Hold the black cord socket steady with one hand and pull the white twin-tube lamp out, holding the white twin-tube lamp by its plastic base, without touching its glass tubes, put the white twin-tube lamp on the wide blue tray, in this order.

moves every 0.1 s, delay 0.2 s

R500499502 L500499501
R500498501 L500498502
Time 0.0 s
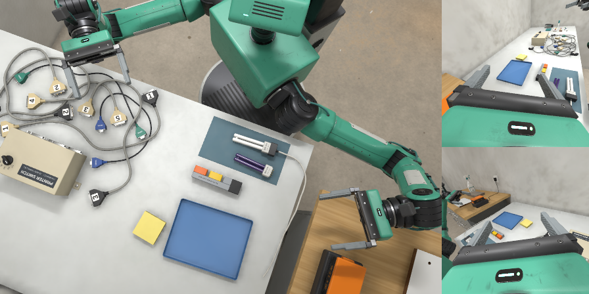C579 R433669319531514406406495468110e400745407 L564685240403521486493529595110e653751285

R500495501e500496500 L500495502e500496500
R501491502e500492500 L501491501e500492500
R501487502e500488500 L501487501e500487500
R500484502e500485500 L501483502e500484500
R500479501e500481499 L500479502e500480499
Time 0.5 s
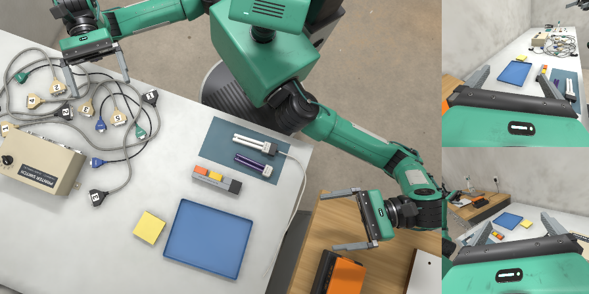C579 R433666319532514406406495468110e400743407 L564683240403521486493529595110e653750285

R500476502e500478498 L500476502e499478497
R501476502e500477499 L500475501e499478497
R501477501e500478500 L500477501e500478499
R501479501e500480500 L500479502e500480500
R500480502e500482500 L501479502e500480500
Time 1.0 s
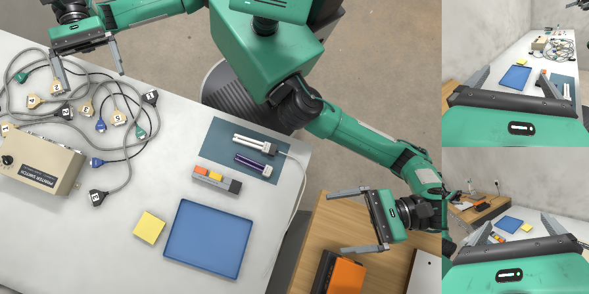C579 R433655319532514406406495468110e400732407 L564671240403521486493529595110e652739284

R500480502e500481500 L500479501e500480500
R500479502e500480500 L500479501e500479500
R501479502e500481500 L500479502e500480500
R501479502e500480499 L501479502e500480500
R500481501e500482500 L501481502e500482500
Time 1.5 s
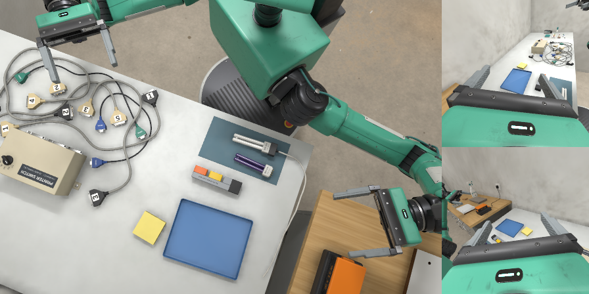C579 R433644319532514406406495468110e400721407 L564660240403521486493529595110e653728284

R500482501e500483500 L500481501e500482500
R500481502e500483500 L500480501e500481500
R501480502e500481500 L500480502e500481500
R501480502e500481500 L501480502e500481500
R500480502e500481499 L501480501e500481500
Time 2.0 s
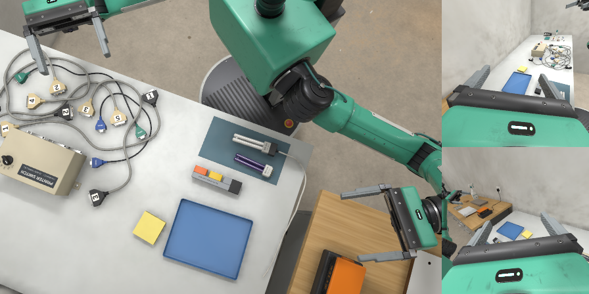C579 R433633319532514406406495468110e400711407 L564649240403521486493529595110e653717284

R500480502e500482499 L500480501e500481499
R500482501e500483499 L500482502e499483499
R501480501e500481500 L500480502e499481499
R501478502e500479500 L500477502e500478500
R500479502e500480500 L501478502e500479501
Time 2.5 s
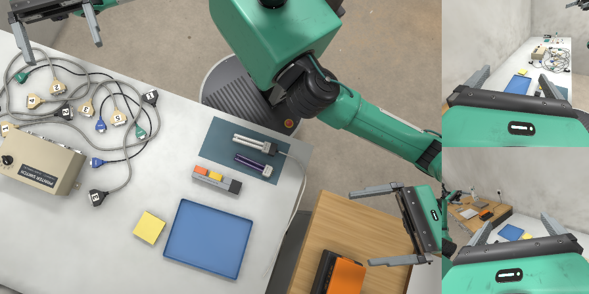C579 R433623318532514406406495468110e400700407 L564639240403521486493529595110e653707284

R500478502e500480500 L501478502e500479500
R500478502e500479500 L500478501e500479499
R501480502e500481500 L500480501e500480500
R501480502e500481500 L500479502e500480500
R500478502e500480499 L501478502e500479499
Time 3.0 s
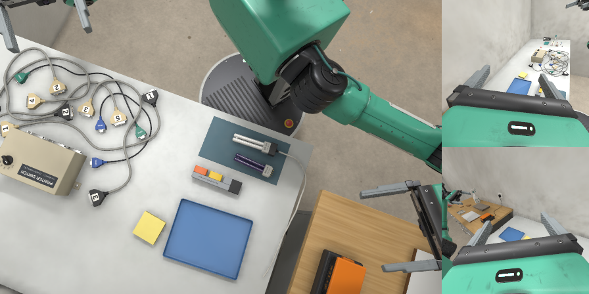C579 R433612318532514406406495468110e400689407 L564628240403521486493529595110e653696284

R500481502e500483499 L501481502e500482499
R501485502e500486500 L500484502e500485500
R501484501e500485500 L500484502e499485500
R500480502e500482500 L500481502e500482500
R500480502e500482500 L501480502e500481500
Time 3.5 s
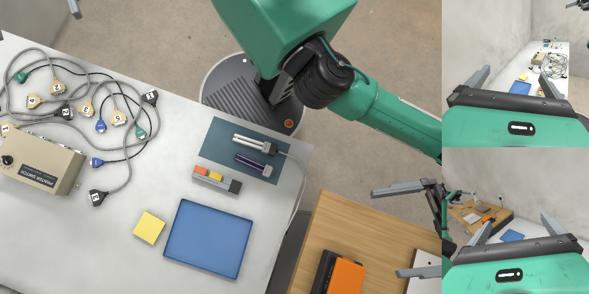C579 R433602318532514406406495468110e400679407 L564618240403521486493529595110e653686284

R500483502e500484500 L501482502e500483501
R501487502e501487501 L500486502e500485503
R501491502e500491501 L500490502e500490502
R500494502 L501494502e500494500
hold
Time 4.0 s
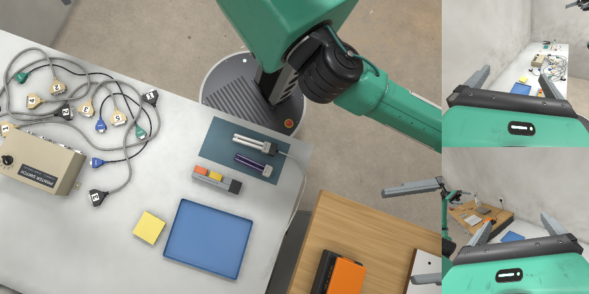C579 R433594318532514406406495468110e400670407 L564609240403521486493529595110e653677285

L500498501
hold
hold
hold
R506507501500499501460 L497502501501503498460
R512517500501497501460 L492506500502505495460
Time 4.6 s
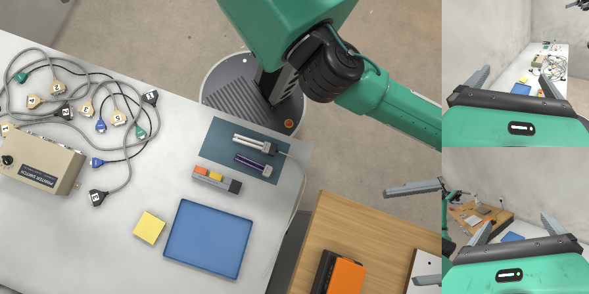C579 R433593318532514406406495468110e400669407 L564609240403521486493529595110e653675285

R518527498502495502460 L487511499503508492462
R523535497503493502471 L484515500504510490500
R527541497503492503500 L481520501504512489500
R529543497504492503500 L479524502505513488500
R529544497504492503500e509530497 L479527502505513488500
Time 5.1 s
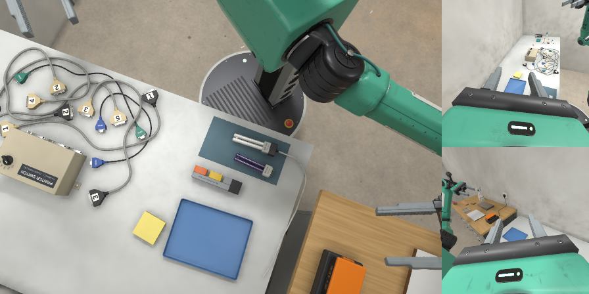C579 R440604317537517409408494461056e401676407 L558614239405532498507525597060e651671280

R530545497504492503500e511530495 L479529503505513488500
R530545497503492503500 L479533505506513488500
R529545497504492503500 L479537508506513488500e488491482
R528543497504492503500 L479542511505513488500e490493485
R529543497504492503500 L479546512505512488500e491492487
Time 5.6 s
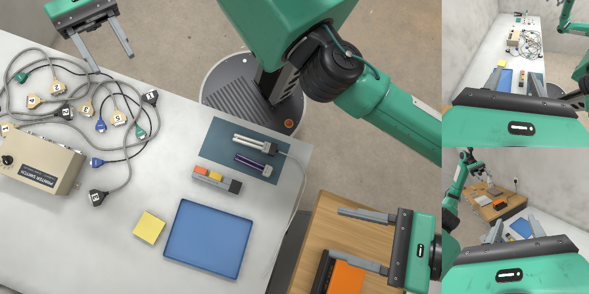C579 R456629314549525417415492448056e406692406 L546630240417551525535510593060e646664270

R529544497504492503500 L481548514505510489500e493495490
R529544497503492503500 L482548516505509491500
R529544497503492503500 L485548518504507493500
R529544497504492503500 L487547519503506494500
R530544498504492503500e508510499 L490548521503504496500e501497501
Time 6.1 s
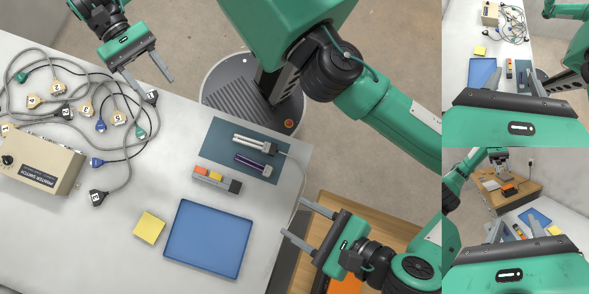C579 R471653312559534427424492435056e413706406 L535656246437562547554491584060e642661264

R529544497504492503500e515520497 L491548523503503497500e502499502
R529544497504492503500 L493547524e503498505
R529544497503492503500 L495546525501500499500e505498508
R529544497503492503500 L498545527502499501500
R529544497504492503500 L500543528501497503500
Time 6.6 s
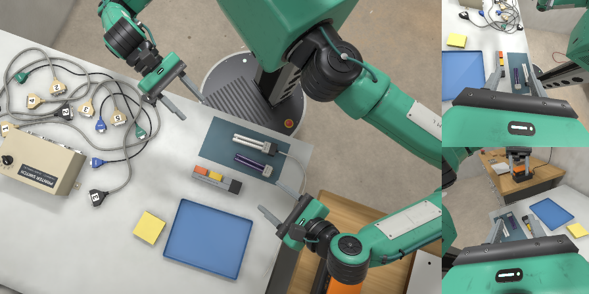C579 R487678309567542439436493424056e421717405 L529683257446563555559483579060e643659266

R528543497504492504500e509507497 L503543529500495504500e512498519
R528542498503492503500e516512495 L505541531500495505500e513501522
R528542497503492503500e519515493 L508539533500493507500e516501528
R529543496504492503500e518513491 L512537534499491508500e518503536
R530542496504492504500 L516533534499490510500e521507548
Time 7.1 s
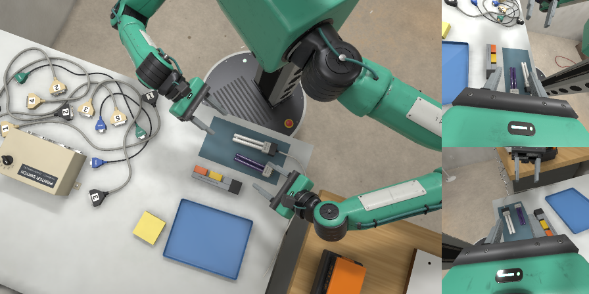C579 R503702306573550453448495414056e429725403 L530708272439559553556484582060e649659274

R530542497504493503500 L518529534498489512500e521510558
R528538497503493503500 L518522530498489511500e517505557
R524532497502494503500 L516516526498491510500e512498547
R518523497502496502500 L513511519499493507500e507495534
R513514497502497501500 L509507512499495505500e505495523
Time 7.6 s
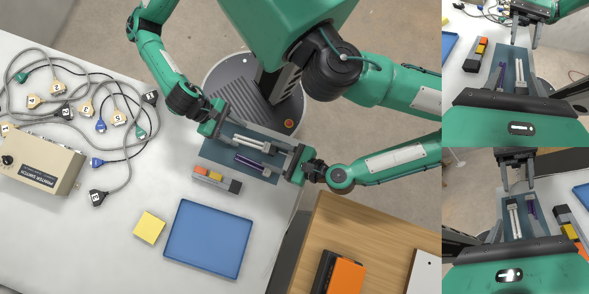C579 R519725304576556468462498408056e438731398 L539727290420547538541496591060e660662301

R507506499 L505502507e503496512
Le500499502
L500499501500500500500
hold
R500499501
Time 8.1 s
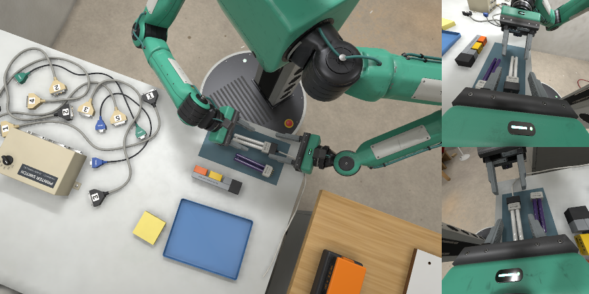C579 R525733302576559473466500406056e442732394 L543730296414541531534500594060e662660313

hold
L501499502
R500498502 L502498502
hold
hold
hold
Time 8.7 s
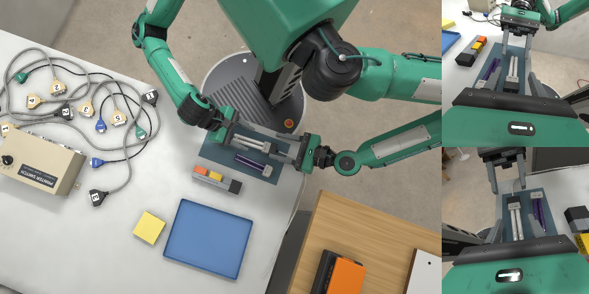C579 R525732302576559473466500406056e442732394 L543730296414541531534500594060e662660313

R513508497 L502511500498500496500e498489480
R525515493499500499500 L504523498497500491500e494483462
R529518491 L505527498497500489500e492486461
R526517492 L504525499496500490500e491490465
R520513496 L502518501497500493500e492494472
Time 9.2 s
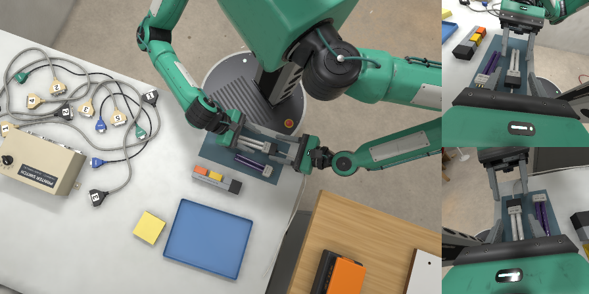C579 R531737300577558472466500406056e445734393 L544737295418549530534500594060e661656305

R513508498500500499500 L501512502498499495500e494496481
R506503499 L501505502e497497491
Le498499496
hold
hold
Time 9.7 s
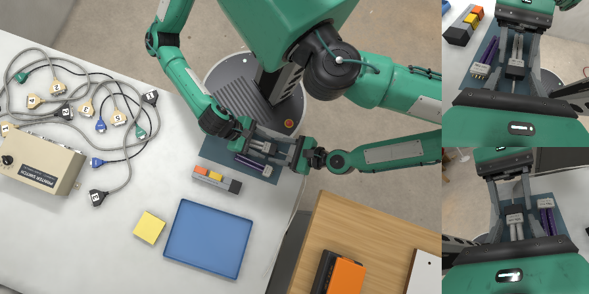C579 R539742297577557473466500406056e452737390 L545744295423557527533500594060e658653293

R500499502500500500460 L500499501500500500460
R500499502500500500460 L500499501500500500460
R500499501499500500460 L500499501500500500460
L500499501500501500460
L500499501500500500490
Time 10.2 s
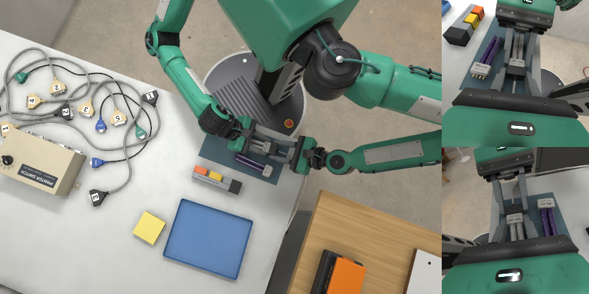C579 R539742298577557473466500406036e452737390 L545744295423557527533500594042e657653292

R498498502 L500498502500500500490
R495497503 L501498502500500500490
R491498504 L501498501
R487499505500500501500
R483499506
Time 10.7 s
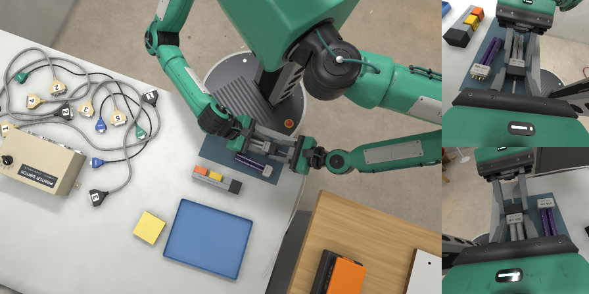C579 R539742298578557472467500406036e452737391 L545744295422557527533500594042e657653292

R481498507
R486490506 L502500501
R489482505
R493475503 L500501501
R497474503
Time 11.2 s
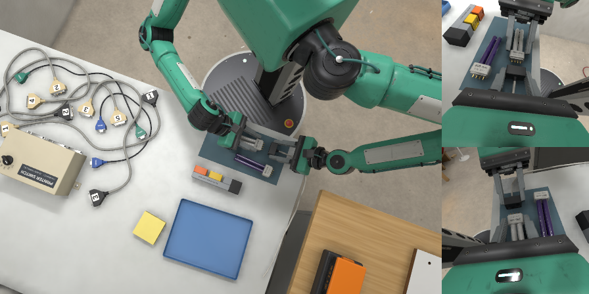C579 R531739300577557472466500406037e447735394 L545744295423557527533500594042e657652292

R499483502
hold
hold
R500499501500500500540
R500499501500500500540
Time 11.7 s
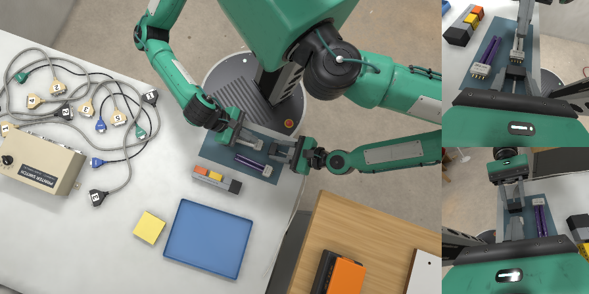C579 R529731301577558472466500406000e444732392 L545744295423557527533500594042e657653292

R500499501500500500540
R501499501500500500533
hold
hold
hold
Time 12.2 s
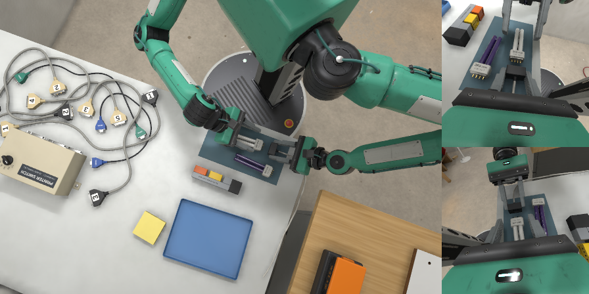C579 R529731301577558472466500406056e444732392 L545744295423557527533500594042e657653292

R503504500
R508511498
R509518498
R506523499
R502522500
R501515501
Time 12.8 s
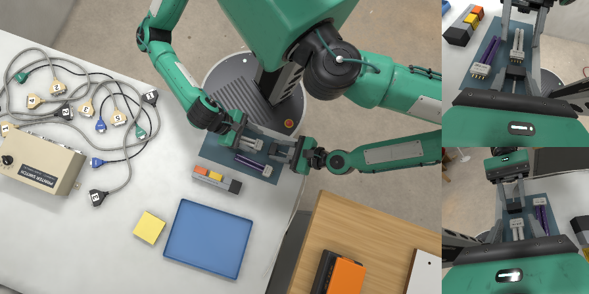C579 R532735300577558473467500406056e446734392 L545744295423557527533500594042e657653292

R500507502
R500502502
hold
R501499501
hold
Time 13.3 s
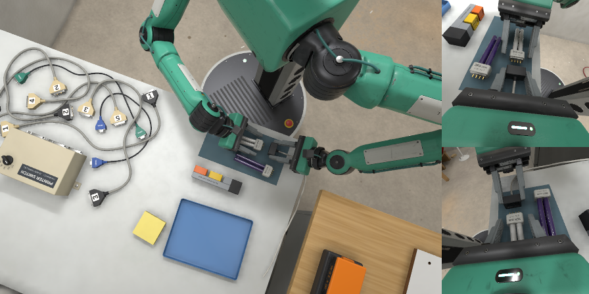C579 R532743300577557472466500406056e447736394 L545744295423557527533500594042e657653292

hold
R500499501500500500460
R500499501500500500460
R500499501500500500460
R500499501500500500464
R500497501
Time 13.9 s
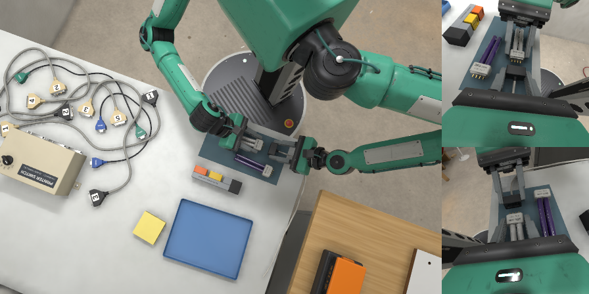C579 R532743300577558473466500406036e447736394 L545744295423557527533500594042e657653292

R500491501
R501483501
R501474501
R500471501
R500481501
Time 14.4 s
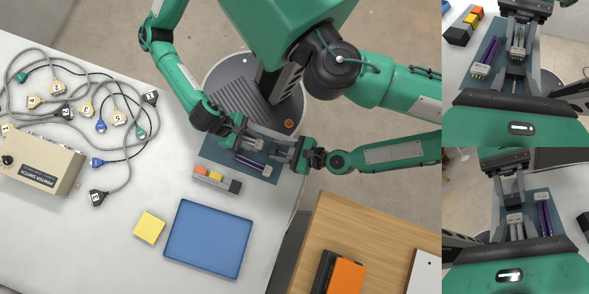C579 R532739300577558473466500406036e446734393 L545744295423557527533500594042e657653292

hold
hold
R500499501
Re494495499
Re482484495
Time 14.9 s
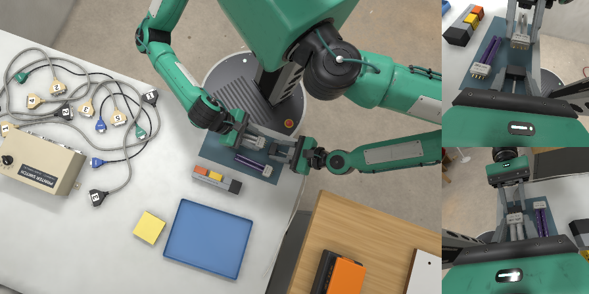C579 R533731300577558473466500406036e445732390 L545744295423557527533500594042e657653292

R500499501e473474492
Re471470490
Re473468489
R500498501e476467489
Re479465488
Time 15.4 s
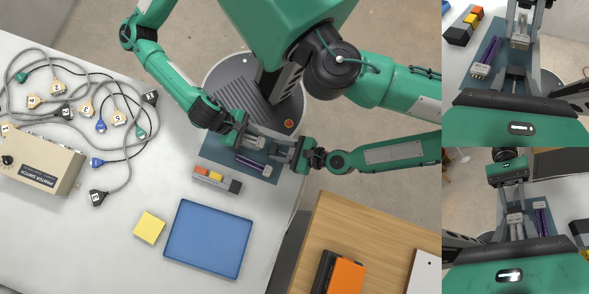C579 R533732300577558473466500406036e435722387 L545744295423557527533500594042e657653292

Re481465488
R498497498499502500500e485469489 L500499501500500500518
R493492490499505500500e491479492
R487488480500507500500e496487494
R482485470500511500500
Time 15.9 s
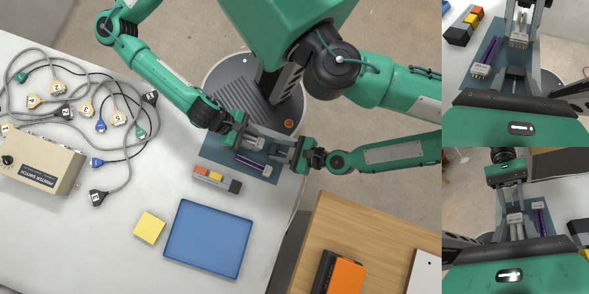C579 R532731299576558471464500407036e424704381 L545744295423557527533500594054e657653292

R478484463500514500500 L501497501500500501500
R475484460500515500500 L501491501501500504500
R473486458500515500500 L502482501502500507500
R472489457499516501500 L504472500503500510500
R472491456499516501500 L504468500504501512500
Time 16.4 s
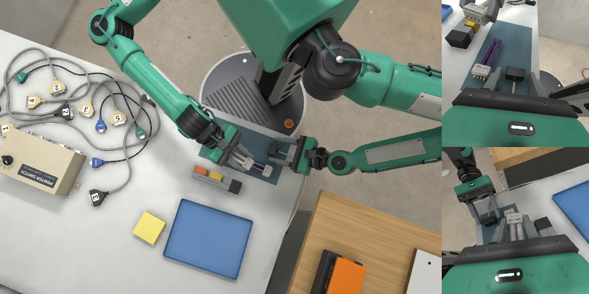C579 R520723280568558455444501417036e423698377 L545742295421554528533500594060e659654296

R472494456500516500500 L503471501504501511500e504502527
R472497455500516500500 L502479500503500508500e502496512
R471499455500516501500 L501489500e500496503
R471501456500516501500
R471504457500516500500
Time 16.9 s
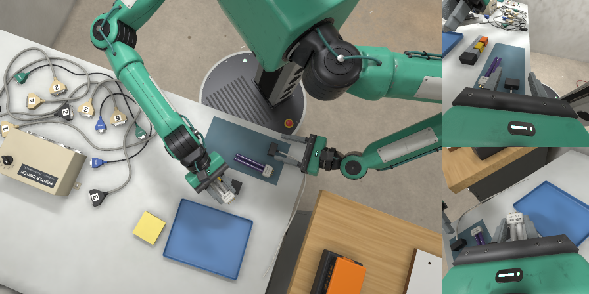C579 R505720255552558437423501437036e427693370 L547728294413538531533500594060e662654312

R472508458499516500500
R472513459499516501500
R473517461500516501500
R477520466500515501500
R482520474500513501500
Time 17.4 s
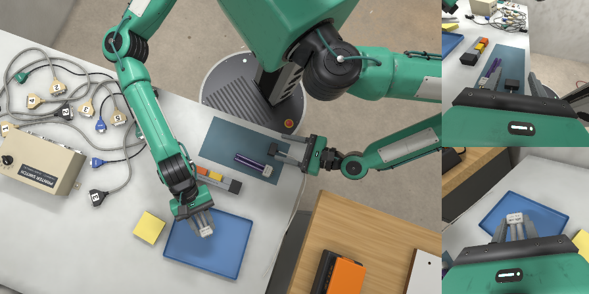C579 R489725231532558425408500461036e436692360 L547728294413538531533500594060e662654312

R487519483500510500500
R492514491499506500500
R497507497
R500501501500501501500
hold
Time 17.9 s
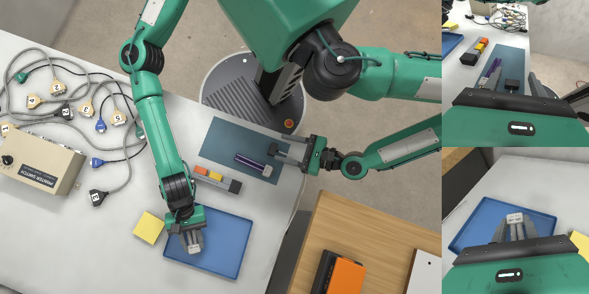C579 R482734220518558421402500478036e446695353 L547728294413538531533500594060e662654312

hold
R501508501
R501516501
R500516501
R500511502
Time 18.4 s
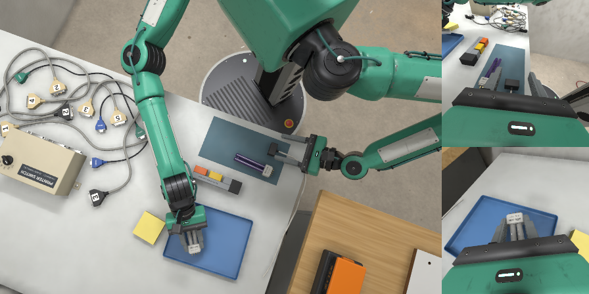C579 R482737220517559421402500479036e447696353 L547728294413538531533500594060e662654312

R501507502e502498498
R501504501e501494496
R500500501501500500500
hold
hold
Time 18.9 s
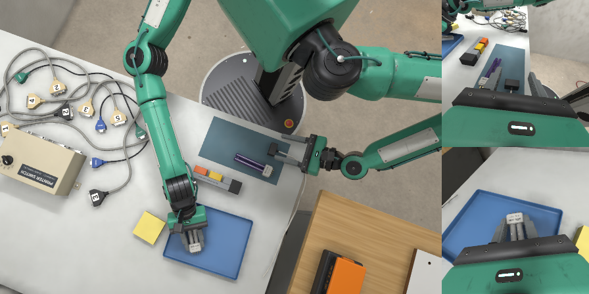C579 R482742220517559421402500479036e449697353 L547728294413538531533500594060e662654312

hold
R500499501499500500520
hold
hold
hold
R500495506
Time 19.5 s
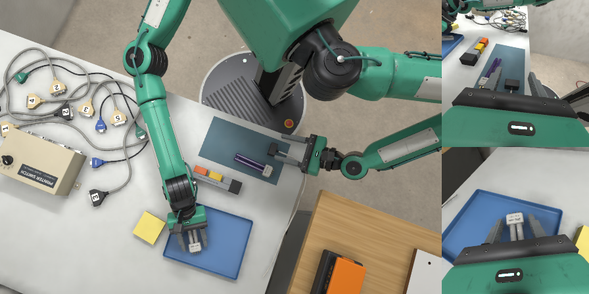C579 R482743220517559421402500479056e449697353 L547728294413538531533500594060e662654312

R498489514
R495479524
R493469534
R492466536
R494469530
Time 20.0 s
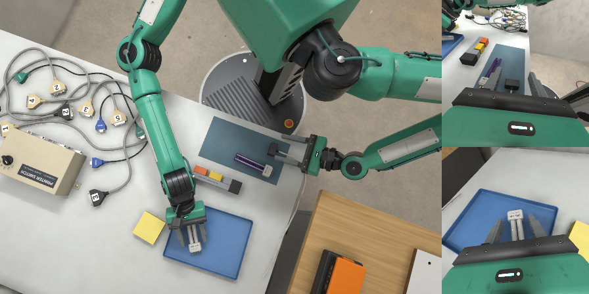C579 R481738225517559421402500479056e442697357 L547728294413538531533500594060e662654312

R497478519
R499491508
hold
R501499501
hold
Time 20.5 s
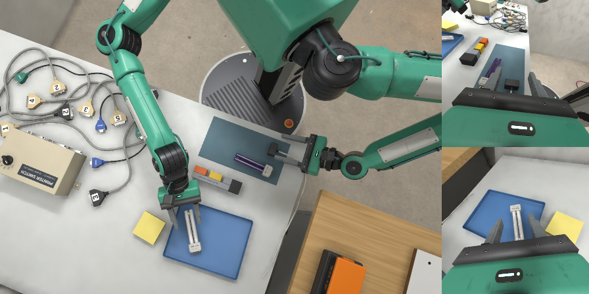C579 R478725238517559421402500479056e430694366 L547728294413538531533500594060e662654312

hold
hold
hold
hold
hold
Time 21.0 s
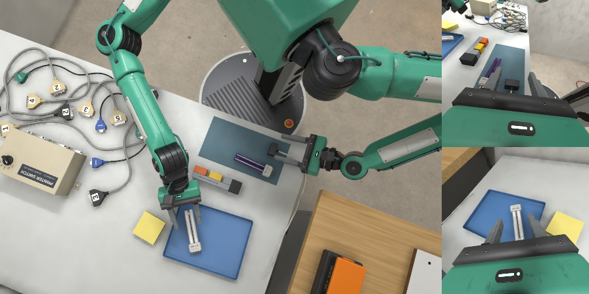C579 R478725238517559421402500479056e430694366 L547728294413538531533500594060e662654312

R500498501
hold
hold
